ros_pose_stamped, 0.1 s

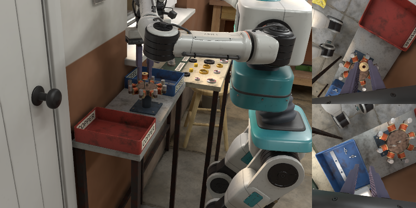R 446 -135 146, 1 7 -100, 64 77 5, 29. L 442 59 160, 0 0 -100, 87 49 0, 25. Base. Camera 211 1196 619, 14 -88 -44, -98 -18 4
right_pose: {position: {x: 0.4462, y: -0.1354, z: 0.1459}, orientation: {x: -0.339, y: -0.940, z: -0.032, w: 0.009}}
right_gripper: {position: 0.0295}
left_pose: {position: {x: 0.4419, y: 0.0591, z: 0.1605}, orientation: {x: 0.505, y: 0.863, z: 0.001, w: 0.002}}
left_gripper: {position: 0.0245}
base: {forward: 0.0000, left: 0.0000, turn_left: 0.000}

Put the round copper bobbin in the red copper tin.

right_pose: {position: {x: 0.4472, y: -0.0827, z: 0.1569}, orientation: {x: -0.451, y: -0.891, z: -0.046, w: 0.019}}
left_pose: {position: {x: 0.4416, y: 0.1191, z: 0.1525}, orientation: {x: 0.575, y: 0.818, z: 0.000, w: 0.002}}
left_gripper: {position: 0.0000}
base: {forward: -0.0002, left: 0.0000, turn_left: 0.000}
